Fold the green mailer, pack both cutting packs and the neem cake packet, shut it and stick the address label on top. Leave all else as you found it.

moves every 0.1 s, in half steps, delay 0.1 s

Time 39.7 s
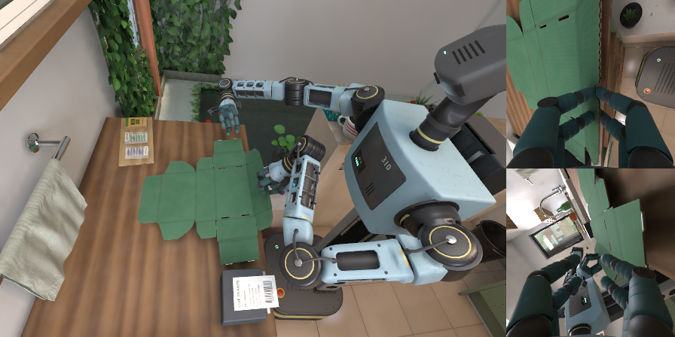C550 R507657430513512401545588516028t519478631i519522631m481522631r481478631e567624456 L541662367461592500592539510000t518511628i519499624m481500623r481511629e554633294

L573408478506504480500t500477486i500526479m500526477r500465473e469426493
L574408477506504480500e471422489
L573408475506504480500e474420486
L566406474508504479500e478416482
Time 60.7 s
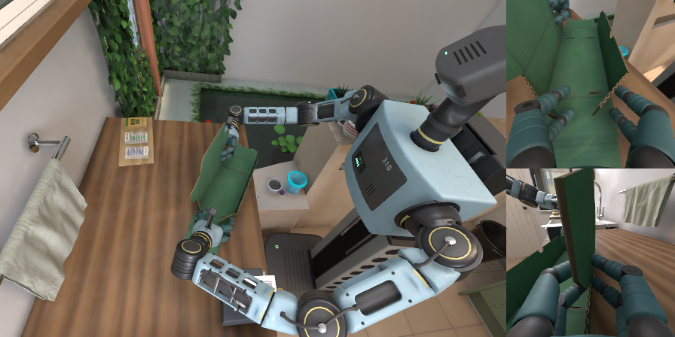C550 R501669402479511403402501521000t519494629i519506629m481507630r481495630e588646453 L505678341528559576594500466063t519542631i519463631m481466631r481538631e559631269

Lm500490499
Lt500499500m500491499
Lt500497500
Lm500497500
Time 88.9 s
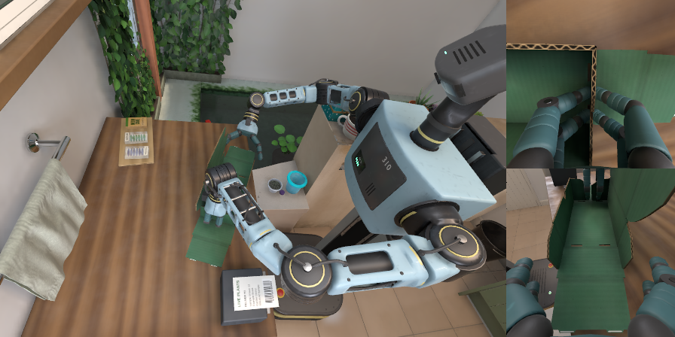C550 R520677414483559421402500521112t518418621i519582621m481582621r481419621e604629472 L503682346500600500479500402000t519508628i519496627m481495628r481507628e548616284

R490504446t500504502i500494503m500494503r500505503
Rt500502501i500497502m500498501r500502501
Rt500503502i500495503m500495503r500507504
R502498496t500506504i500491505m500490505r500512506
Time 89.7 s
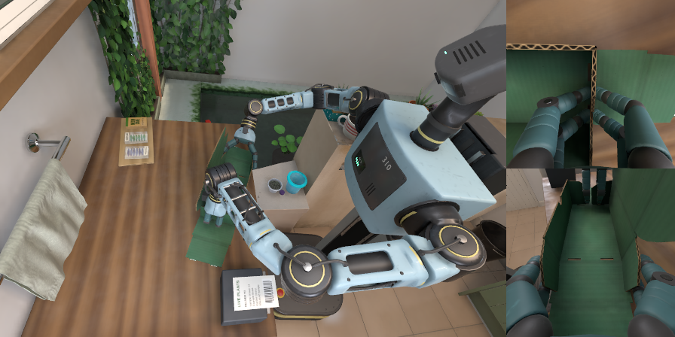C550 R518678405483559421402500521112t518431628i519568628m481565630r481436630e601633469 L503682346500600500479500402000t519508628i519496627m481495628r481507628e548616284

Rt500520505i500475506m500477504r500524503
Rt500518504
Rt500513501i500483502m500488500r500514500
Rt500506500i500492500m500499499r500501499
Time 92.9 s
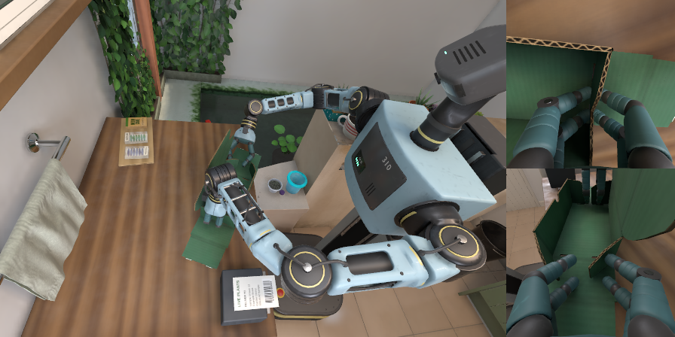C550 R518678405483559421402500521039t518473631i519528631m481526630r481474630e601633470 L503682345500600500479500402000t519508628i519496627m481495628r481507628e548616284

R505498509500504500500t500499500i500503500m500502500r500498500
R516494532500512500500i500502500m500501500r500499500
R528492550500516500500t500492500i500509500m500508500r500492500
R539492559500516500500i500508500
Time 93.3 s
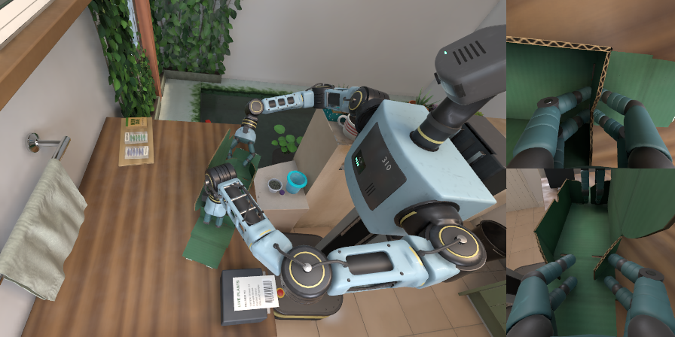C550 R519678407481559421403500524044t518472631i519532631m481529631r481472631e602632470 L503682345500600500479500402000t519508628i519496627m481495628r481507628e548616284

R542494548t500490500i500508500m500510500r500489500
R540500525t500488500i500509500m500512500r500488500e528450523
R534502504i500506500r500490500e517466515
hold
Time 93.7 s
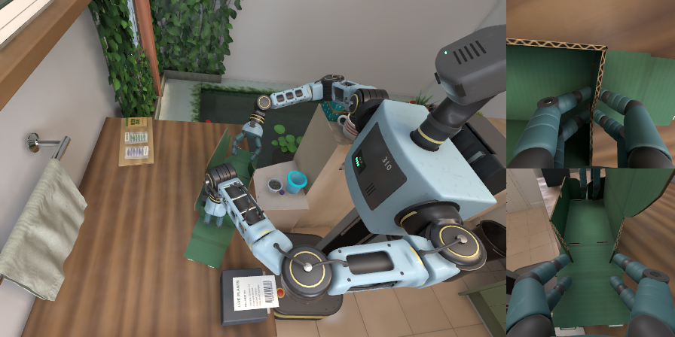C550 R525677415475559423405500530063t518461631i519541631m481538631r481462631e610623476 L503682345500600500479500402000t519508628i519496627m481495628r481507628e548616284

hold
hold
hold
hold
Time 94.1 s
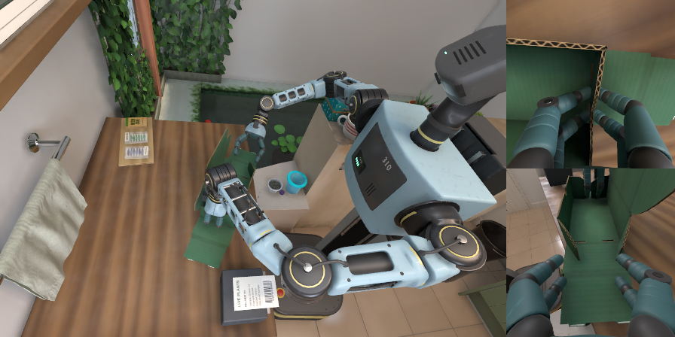C550 R527678415475559423405500530073t518455631i519544631m481544631r481455631e611621477 L503682345500600500479500402000t519508628i519496627m481495628r481507628e548616284

R490502493500496500500
R479504484500492500500
R475504471
R480502461t500505500i500496500m500495500r500505500
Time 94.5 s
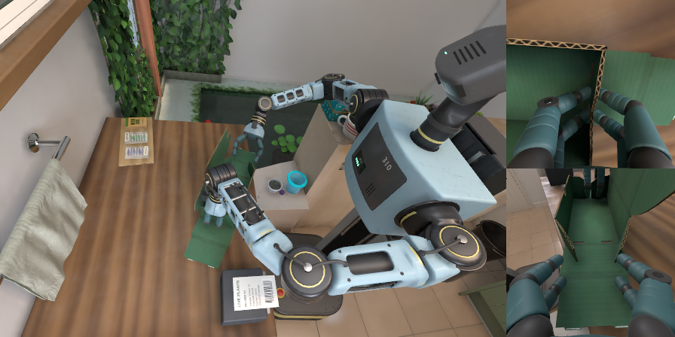C550 R525678413477558422404500528073t518455631i519544631m481544631r481455631e609623476 L503682345500600500479500402000t519508628i519496627m481495628r481507628e548616284

R487500466
R495500474t500510500i500501500r500505500
R498498483t500505500i500502500m500495500r500505500
R499498487t500505500m500495500r500505500
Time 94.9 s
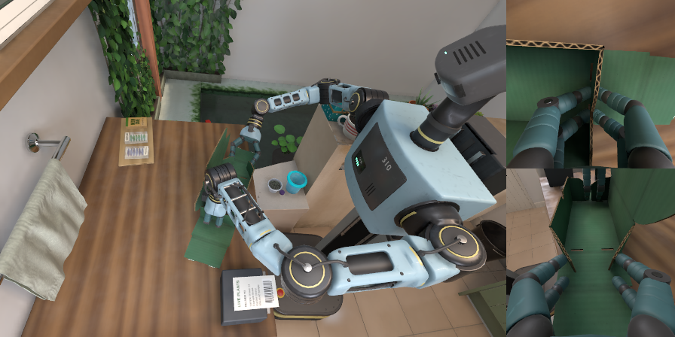C550 R523679409478559422404500527065t518462631i519543631m481540631r481460631e606628473 L503682345500600500479500402000t519508628i519496627m481495628r481507628e548616284

R500498489t500505500m500495500r500505500
Rm500495500r500505500
R502498493t501500500m500499500r500501500
Rt500503499i500491500m500493499r500507499
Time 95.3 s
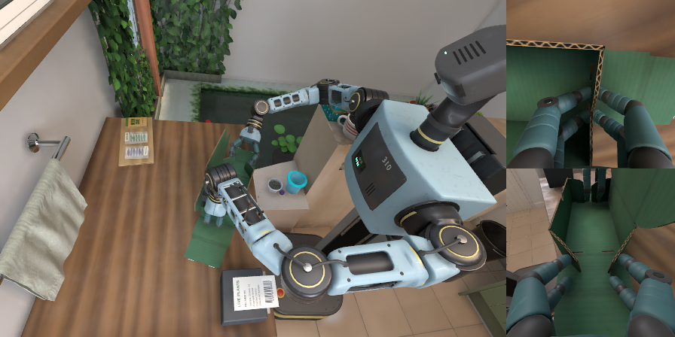C550 R523678407478559422404500527062t518467631i519545631m481535631r481465631e606628473 L503682345500600500479500402000t519508628i519496627m481495628r481507628e548616284

Rt500504499i500489500m500492499r500508499
Rt500506499i500489500m500491499r500509499
R501500499t500507499i500491499m500493499r500507499
Rt500507499i500492499m500494499r500506499
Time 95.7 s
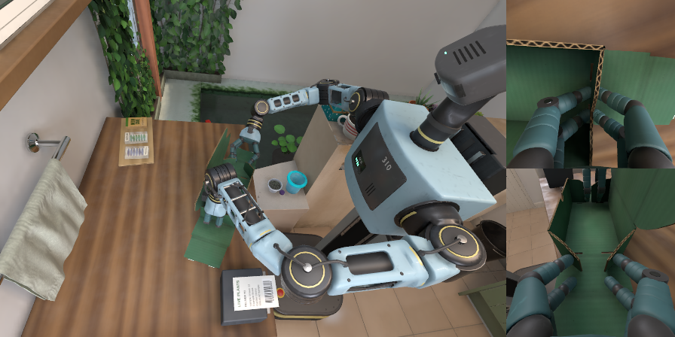C550 R522678407478559422404500527051t518470630i519538631m481528630r481472630e606629473 L503682345500600500479500402000t519508628i519496627m481495628r481507628e548616284

Rt500506500i500492499m500494499r500506499
Rt500505500i500492499m500495499r500505499
Rm500496500r500504500
Ri500497500m500499501r500501501
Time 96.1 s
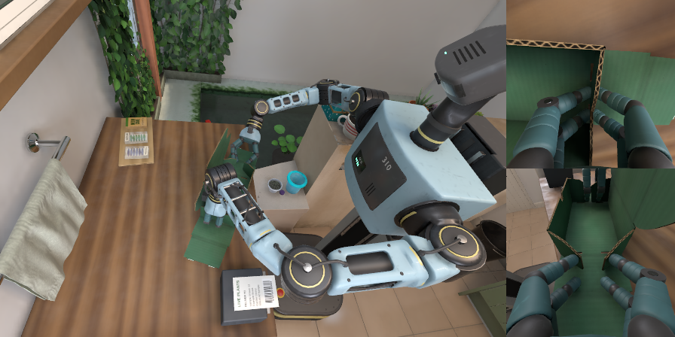C550 R522679407478559422404500527039t518476630i519532631m481522629r481478629e606629473 L503682345500600500479500402000t519508628i519496627m481495628r481507628e548616284

hold
Rt500501501i500499500m500501501r500499501
R502498496m500501501r500499501e487476510
Ri500499500m500501500e475452518
Rm500501500r500499500e470438520 Le497494503
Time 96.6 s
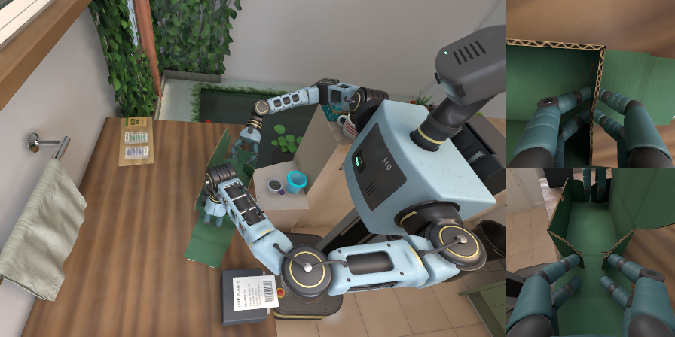C550 R522678407478558422404500527037t518478631i519531631m481522631r481478630e605628473 L503682345500600500479500402000t519508628i519496627m481495628r481507628e548616284

Ri500500501m500501500r500499500e470438517
Rt500499500i500501500e474446513
Rm500501500r500499500e476454509
Re479460506
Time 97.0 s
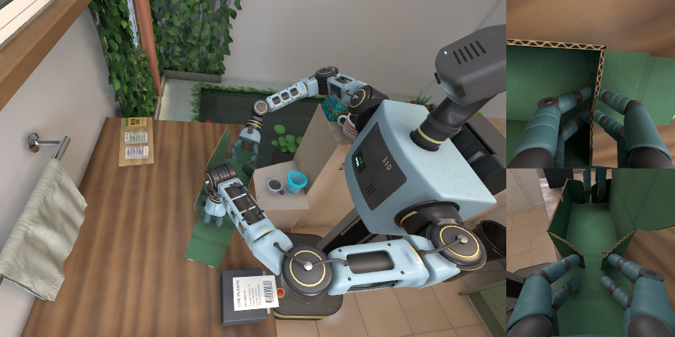C550 R522678407478558422404500527037t518478631i519531631m481522631r481477631e601618476 L503682345500600500479500402000t519508628i519496627m481495628r481507628e548615284

R501500501e479464504
Re480468502
R503500500e479470501
Re482472501
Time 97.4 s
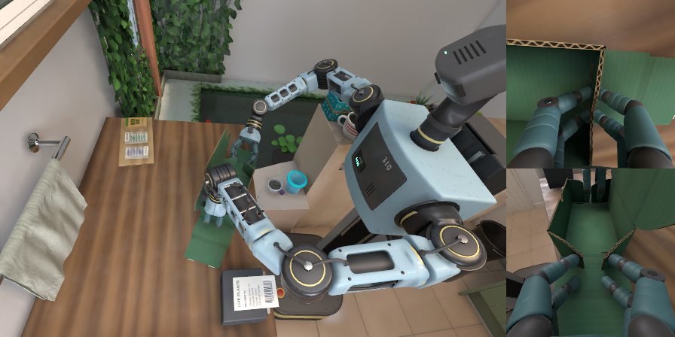C550 R522678407478558422404500527039t518477631i519532631m481523631r481477631e598612477 L503682345500600500479500402000t519508628i519496627m481495628r481507628e548615284

Re480474499
Re483474499
Re479472498
Re477472497
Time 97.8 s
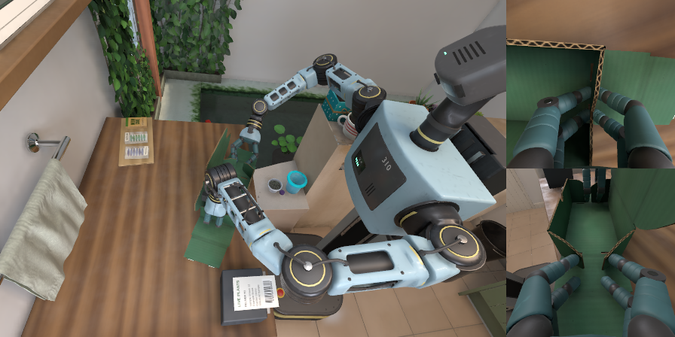C550 R522678407478558422404500527039t518477631i519533631m481523631r481477631e595608477 L503682345500600500479500402000t519508628i519496627m481495628r481507628e548615284

Re477472497
Re473468495 Lt499477486m500536467
Re472468494
hold
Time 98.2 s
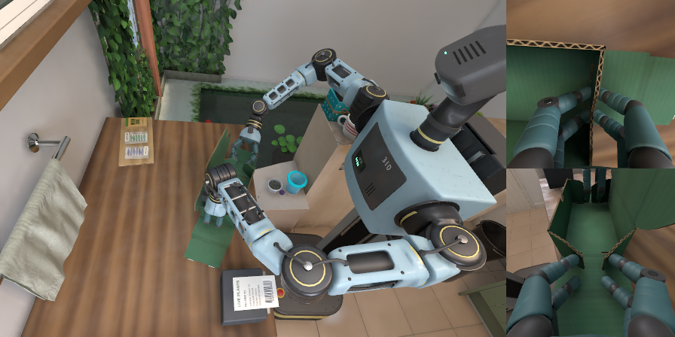C550 R522678407478558422404500527039t518477631i519533631m481523631r481477631e592603477 L503682345500600500479500402000t518508628i519496627m481495628r481507628e548615284

hold
hold
hold
hold
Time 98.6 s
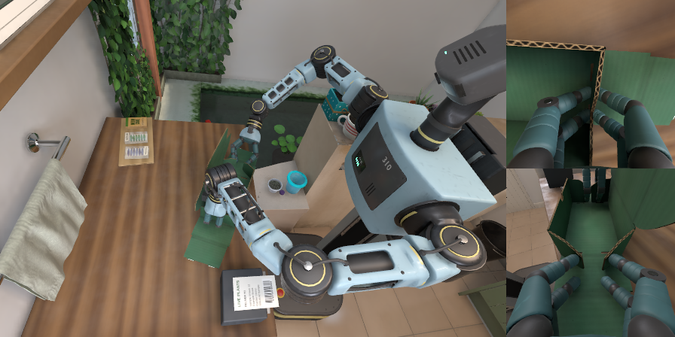C550 R522678407478558422404500527040t518477631i519533631m481523631r481477631e590600476 L503682345500600500479500402000t518508628i519496627m481495628r481507628e548615284

hold
R494498476
R486498453500498500500
R481498433t500498500i500502500m500502500r500498500e458506482
R481498424t500499500i500501500m500501500r500499500e455512479
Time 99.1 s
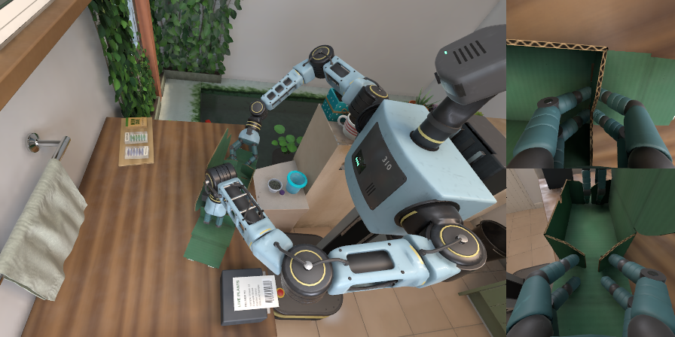C550 R521678404478558422404500527039t518477631i519532630m481523631r481477631e588600476 L503682345500600500479500402000t518508628i519496627m481495628r481507628e548615284

R481496422e453512476
R483496420e454514475
R481498422501500501500e456518473
R484498425e458518473
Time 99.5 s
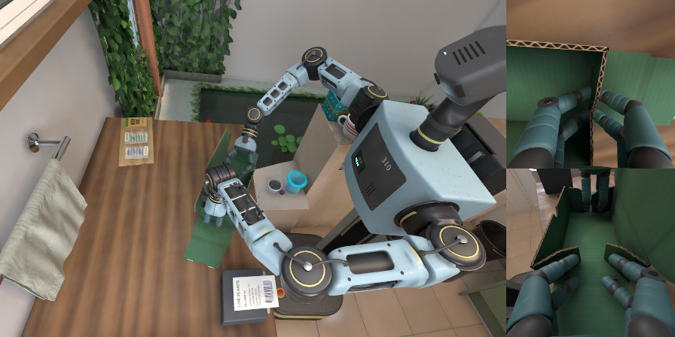C550 R518678392479559422403500526040t518476631i519533630m481524631r481476631e581602472 L503682345500600500479500402000t518508628i519496627m481495628r481507628e548615284

R489498444i500502500
R494498467
Rt500499500
hold
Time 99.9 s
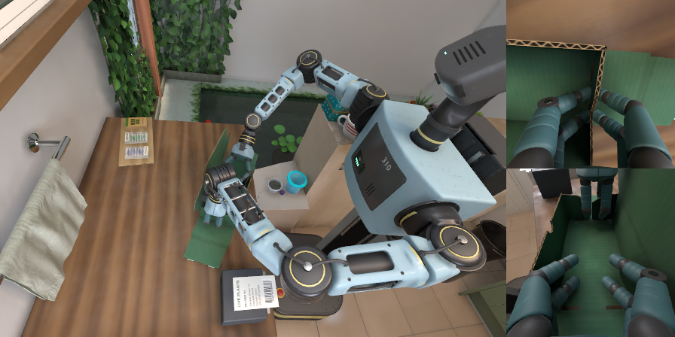C550 R516678384479559422403500526040t518476631i519533630m481524631r481476631e576604469 L503682345500600500480500402000t518508628i519496627m481495628r481507628e548615284

hold
R508498529t500498500i500496501m500501500r500499500
R518496560t500501501i500491501m500500501r500501501e553512530
R526494588t500508498i500488498m500488497r500512497e571514537
R528490600t500520493i500473491m500471488r500529488e581508539
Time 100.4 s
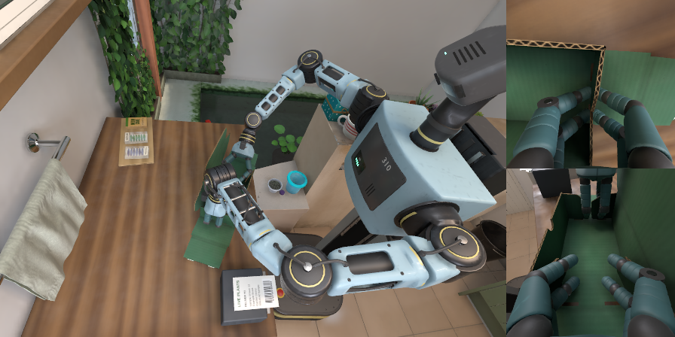C550 R516678387479559422403499526038t518475631i519530631m481524631r481475631e578604471 L503682345500600500479500402000t518508628i519496627m481495628r481507628e548615284

R528484603t500531485i500460478m500456474r500543474
R527478601501496504500t500529484i500460475m500460472r500540472
R528472597505482526500t500488506i500511506m500514506r500486506
R527468593511466550500i500513508m500514507r500487507
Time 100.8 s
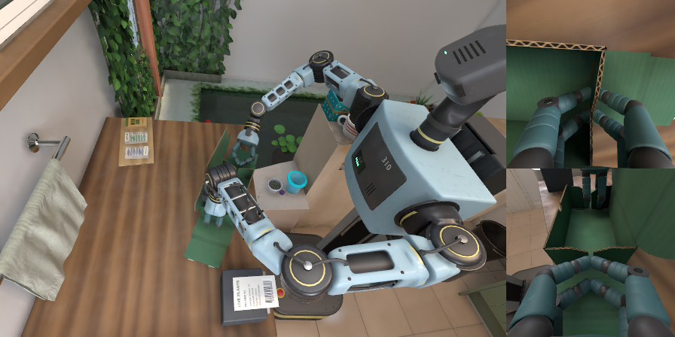C550 R521676403478559422403499526000t518495624i519505623m481505624r481495624e591605477 L503682345500600500479500402000t518508628i519496627m481495628r481507628e548615284

R526466586515450574500m500513506
R525464579517438591500t500495502i500507504m500507503r500493503
R523464571520432600500t500499501
R521462569521430604500r500501500 L503502497503500500500
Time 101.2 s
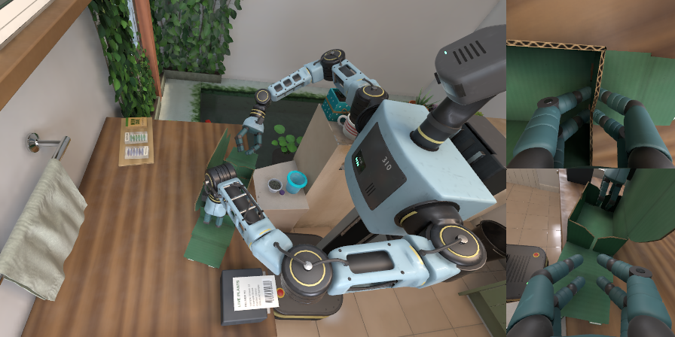C550 R525671417477557421406466503018t518482631i519517631m481517631r481483631e602603479 L503682345500600500479500402000t518508628i519496627m481495628r481507628e548615284

R521462569520430605500t500505499i500492498m500492498r500509498 L502500496511500498500
R522460570520432605500t500501500i500499500m500500501r500501500 L502500493524500494500
R523462571517436597500 L500500492533500491500
R522462570516444584500m500503501r500496501 L499500490538500491500
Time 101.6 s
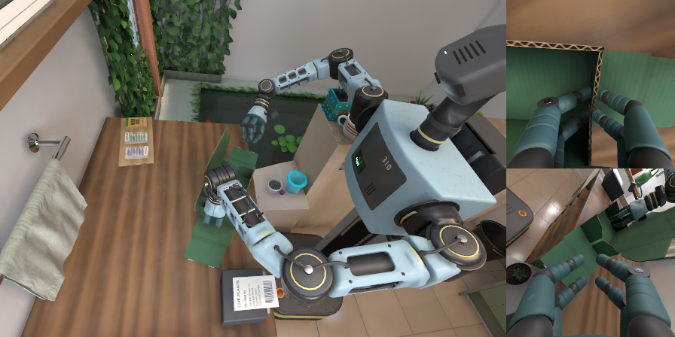C550 R528665429476553418444424467013t518485631i519514630m481514630r481487630e609601480 L503682345501600504479504402000t518508628i519496627m481495628r481507628e548616282

R517472550511460558500 L499500490540500490500
L499502490540500490500
L499502490540500490500t501478486m500536466
R501498501 L499502490540500490500
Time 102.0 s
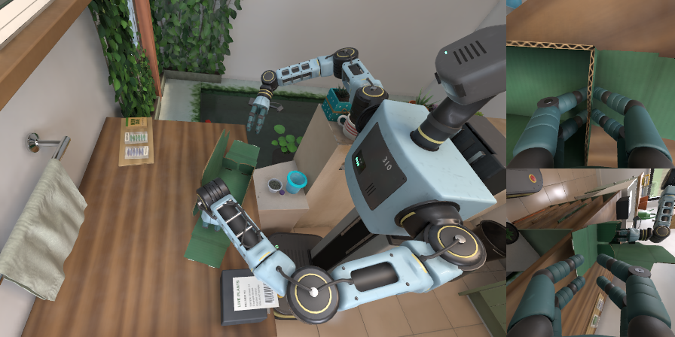C550 R531660438477550416485413453016t518484631i519516631m481516631r481484631e612599481 L503682345506597524480525405000t518508628i519495627m481494628r481507628e551619275

R501498499501500501500 L499502490543500490500
L499504490540500490500t500478487i499533472r499465473
L500504492536500491500
L502502493527500494500i499534471m500537465
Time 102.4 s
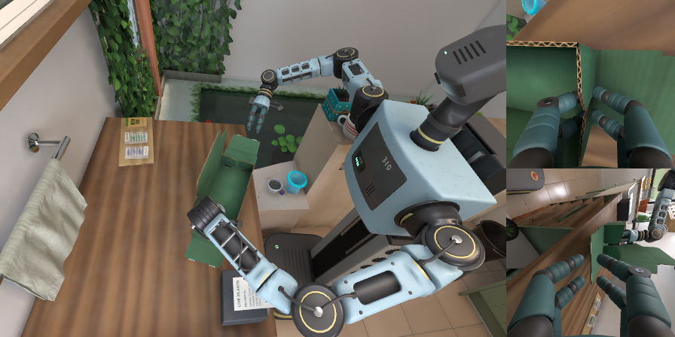C550 R531660438477550416487413452016t518484631i519516631m481516631r481484631e612599480 L502682344512589544482545413000t519508628i519495628m481494628r481506627e554623271

hold
hold
hold
hold
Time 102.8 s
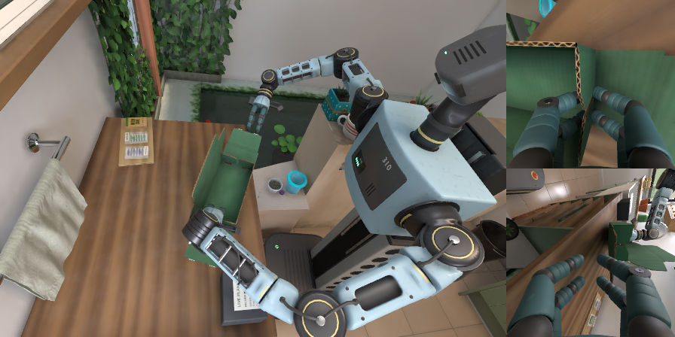C550 R531660438477550416487413452016t518484631i519516631m481516631r481484631e613599481 L502682343514584553483555418000t519508628i519495628m481494628r481506627e556626269

R488510478
R477522458 L503500500500500500500
R472528436 L503500500493500501500
R477528429 L503500500486500502500
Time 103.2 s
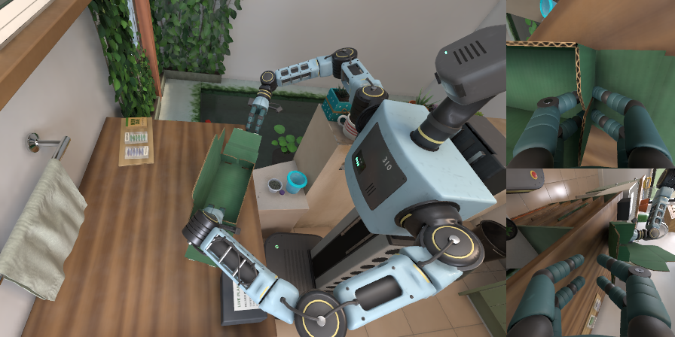C550 R529662436477550416487413452016t518484631i519516631m481516631r481484631e611600480 L502682343514584553483555418000t519508628i519495628m481494628r481506627e556626269

R485520440 L503500503476500506500
R491514459 L504498504467500509500
R496508476 L504498504460500510500e475464526
R500504489t500499500i500501500m500501500r500499500 L504498507456500511500
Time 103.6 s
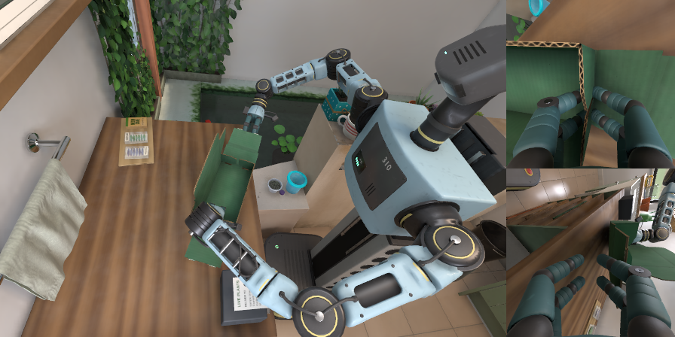C550 R526665426478550416487413452016t518484631i519516631m481516631r481484631e606602480 L502682343512589544482545413000t519508628i519495628m481494628r481506627e554624270

R503502494 L504498504453498511500
R503502497i500502500 L504500504452498513500
L504500504452500513500
R504500499t500499500i500502500m500501500r500499500 L503500506452500513500
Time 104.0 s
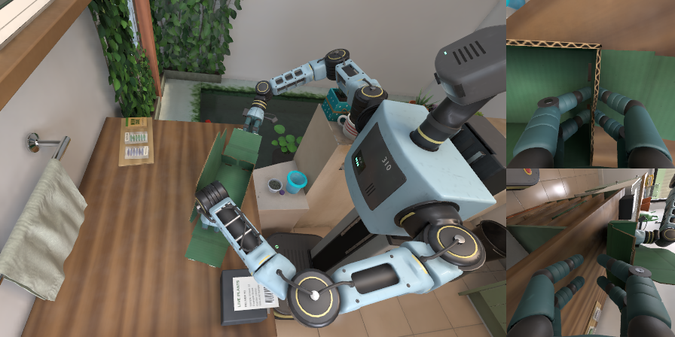C550 R526666425477550416487413452017t518483631i519517631m481517631r481483631e605602480 L503682344506598521480522404000t519508628i519496627m481495627r481507628e550618276

R504500499i500502500 L503500506452500513500
R503500497t500496500i500506500m500505500r500495500 L504500507452500513500t500477486i500532473m500535468r500464471
R503498489499500501500t500496500i500507500m500504500 L504500507450498514500
R502498476496500501500t500495500i500509500m500506500r500494500 L504502510450500514500
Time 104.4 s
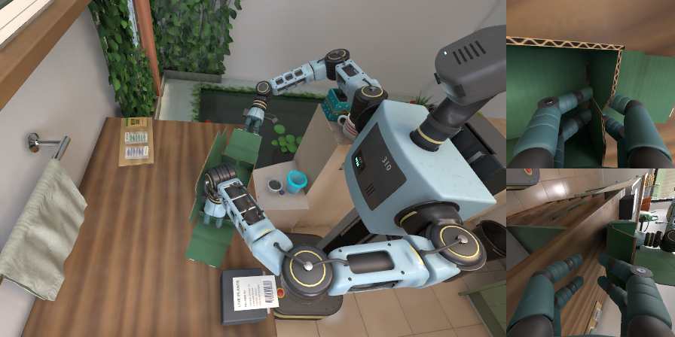C550 R526667425477550416487413452021t518481631i519518631m481518631r481482631e605602480 L503682344499600495479495402000t519509629i519497626m481496626r481508629e547614285

R498502458494500503500t500494500i500510500m500506500r500494500 L504502510450500514500t500476485i500530475r500463470
R496508440491500503500t500494500i500510500m500506500r500495500 L504504510452500513500m500533470r500463469
R489510428489500502500t500493500i500511500m500507500r500493500 L504502507463498510500
R487506419486500502500i500510500 L504502504476498506500
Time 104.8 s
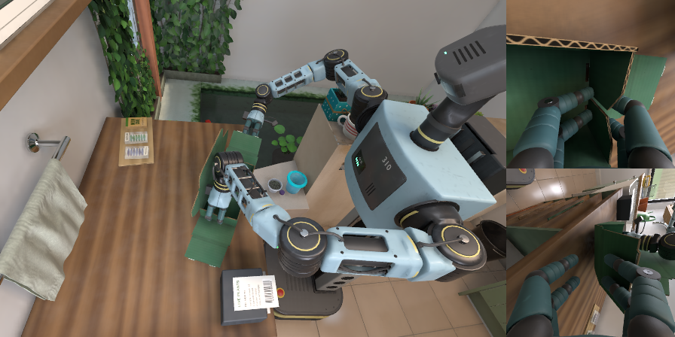C550 R526667420477547415488412454037t518475631i519528631m481525631r481475631e604603480 L503682346492595469480468407000t519510629i519497626m481496626r481508629e547613299

R483502415483500505500t500495500i500510500m500505500r500494500
R483498417483500505500i500508500 L501500499494500503500t500475484i500529477m500533471r500462468
R488498440487500504500
R495498466491502503500r500499500
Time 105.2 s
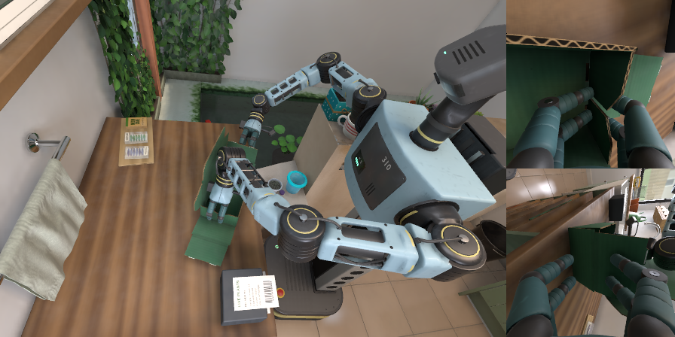C550 R523668408476540411490408462051t518469631i519536631m481531631r481469631e598606478 L503682346489591460482459411000t519509629i519497626m481496626r481508629e547613304

Ri500501501
Ri500500501
Ri500498501
Ri500497500
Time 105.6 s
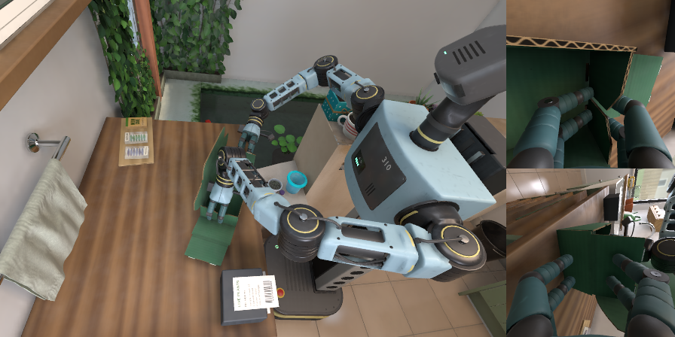C550 R522668404475536410491407465054t518468631i519538631m481531631r481468631e597609478 L503682346489591459482458411000t519509629i519497626m481496626r481508629e548613305

R500500494t500498500i500499500m500503500r500497500
R492498480500496500500i500499500e489516494 Lm500533472r500462467
R484498463504494499500t500498500i500499500e479524489
R483498456517494495500
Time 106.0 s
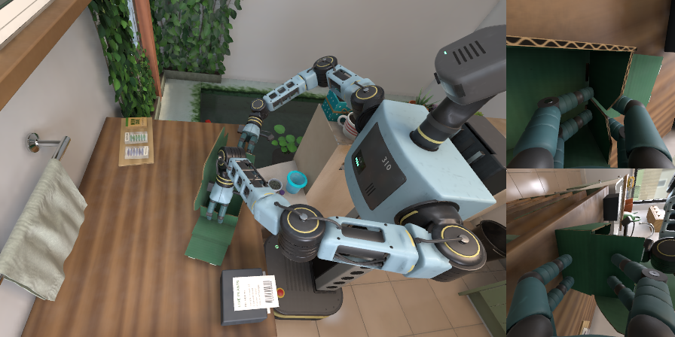C550 R521668402476536410491407465054t518466631i519536631m481533631r481466631e596609477 L503682346489591459482458411000t519509629i519497626m481496626r481508629e548613305

R486500456534498493500t500501500m500499500r500501500
R490502463547500489500t500501500i500498500m500499500r500501500 Lt500475483i500528478m500532473
R494504470553500489500i500499500
R494506476556500489500t500506499i500490499m500491499r500510499
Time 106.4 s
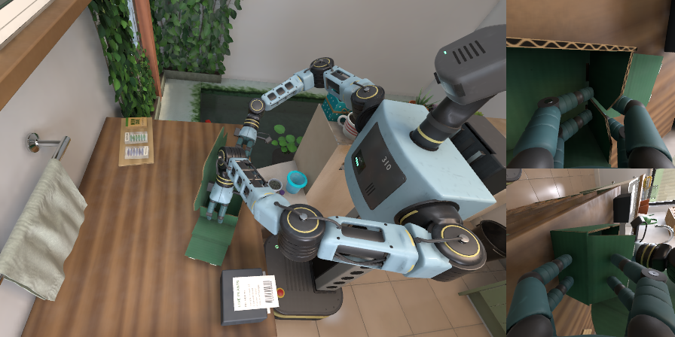C550 R519668396480552417488414450052t518467631i519535631m481532631r481466631e592611476 L503682346489591459482458411000t519509629i519497626m481496626r481508629e548613305

R495510480557502488500t500514497i500479495m500479495r500521495
R496512484557502488500t500524493i500465488m500465487r500535487 L503500497504500499500
R496514487557502488500i500470489m500468488r500531488 L503500497511500498500i500528479m500532474r500461466
R496516487558500489500t500514497i500484496m500481494r500522493 L503500497519500496500
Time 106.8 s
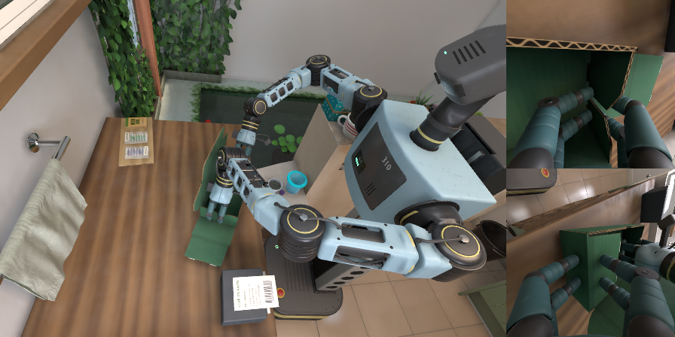C550 R518671394485575435482434427018t518480628i519515627m481515627r481481628e586608474 L503682346489591460482459411000t519509629i519497626m481496626r481508629e547613304

R498518486558500489500t500505500i500498501m500495500r500510498e426486460 L502500496524500494500
R498526489557500488500t500500501i500501501m500499500r500502500e422486452 L502500496530500491500
R497530491557502488500t500495503i500511505m500510505r500494503 L500500494534500490500
R497532494550502489500t500493504i500511505m500511505r500492504 L500500494534500490500
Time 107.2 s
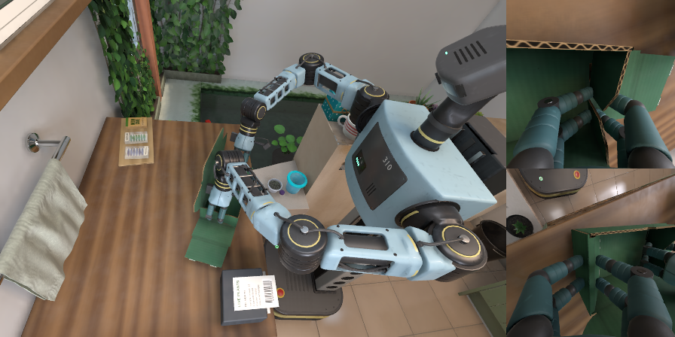C550 R518673393490592461478460411015t518483628i519514627m481514627r481484628e576606469 L503682346492596472481471406000t519509629i519497626m481496626r481508629e547613298

R500526497543500490500t500500502i500500502m500499502r500501502 L500500494531500492500e502502449
R504516504537500493500t500516494i500474489m500473488r500525490 L502500496529500492500
R505510509531500492500t500529485i500457474m500457474r500541475 L500502497527500494500
R504506510524500494500t500529483i500458470m500458470r500542470 L500502497524500494500
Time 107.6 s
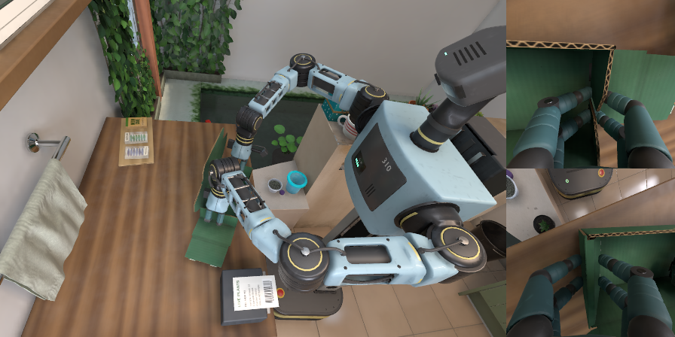C550 R518677394496599483477483404015t518483630i519515629m481515630r481484630e567605462 L503682345497599489480488403000t519508628i519496627m481495627r481507628e547614290

R504502510519500496500i500462473m500462473 L502502496520500495500i500530477m500534472
R505502509511500498500i500464474 L502502496514500498500
R505500506504500499500t500524486i500470479m500469479 L500502497509500497500
R504496504490500501500t500524486i500470479m500469478r500538471
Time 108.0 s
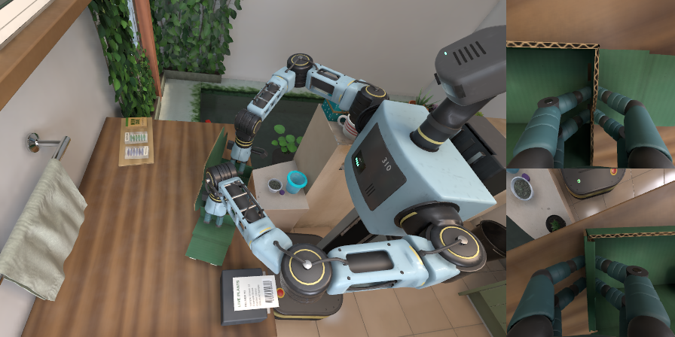C550 R518678395498600493476492403002t518488627i519507626m481507626r481489628e564604459 L503682346499600499479498402000t519508628i519496627m481495627r481507628e548615285

R504494504477500505500
R504492504466500507500
R503490506463500507500
R501492504471500508500i500468477m500467477
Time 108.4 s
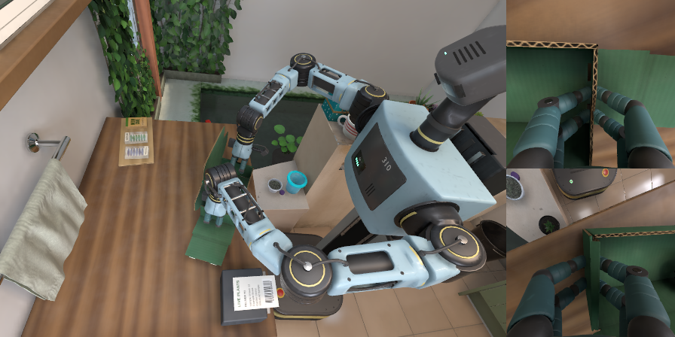C550 R518677396495598482476481405003t518489627i519508627m481509627r481490628e567605463 L503682346500600500479500402000t519508628i519496627m481495627r481507628e548615284

R503496500484498504500
R500500497504498499500t501522488i500466475m500465475 L502502496
R500506494520498495500
R500510492531500492500
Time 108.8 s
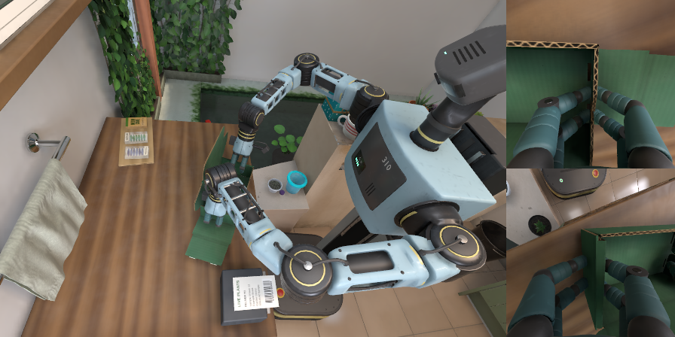C550 R518677396494597475477475406003t519490627i519509628m481509628r481490628e571605466 L503682346500600500479500402000t519508628i519496627m481494627r481507628e548615284

R500510492536500491500
R500506494528500495500
hold
R501506499t500523486i500468476m500467475r500537470
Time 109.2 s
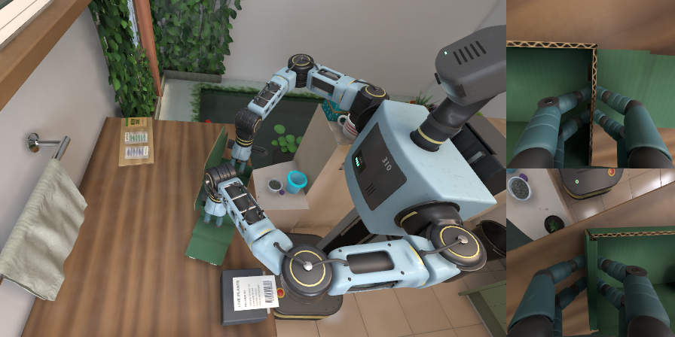C550 R518678396497600492476491403002t519489628i519508627m481508628r481489628e565605460 L503682346500600500479500402000t519508628i519496627m481494628r481507628e548615284

hold
R501506499501500499500
hold
hold
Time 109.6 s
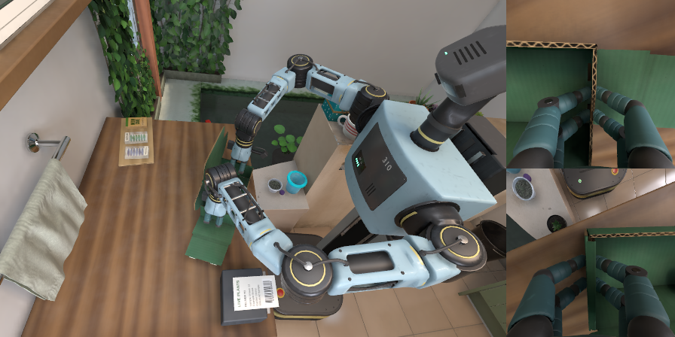C550 R518678396498600493476493403002t519489628i519508627m481508627r481489628e564605459 L503682346500600500479500402000t519508628i519496627m481494628r481506628e548615284

R501504499 L502502496t499482490i500525483m500528480r500470477
R501502499i500468477m500468476r500538469 L500500494t500493497i500509495m500511494r500488494
L502498493t500501500i500499500m500499500r500501500
L500492492t500503500i500497500m500497500r500503500
L502466493t500505500i500496500m500496500r500505500
L502434496t500512501i500486502m500487502r500513501
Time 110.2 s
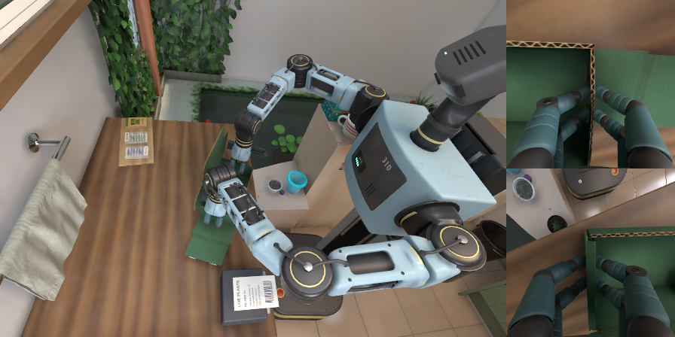C550 R518678396498600493476493403002t519489628i519508627m481508627r481489628e564605459 L503682345500600500479500402001t519510629i519494628m481492628r481509629e548615284

L502410496503500500500t500512502i500485503m500486502r500513502
L502404493507500499500t500507502i500490503m500491502r500508502
L504422472526500495500t500501501
R501502501 L503446448545500493500t500498501m500500501
